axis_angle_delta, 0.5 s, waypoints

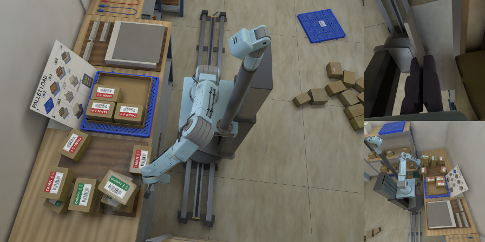R 274 488 37, 0 -3 -100, 100 -1 0, 2. Base. Camera 120 716 1391, 3 -39 -92, -99 -10 0

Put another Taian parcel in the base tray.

position: 3.3 0.0 0.0; gripper: 0.0
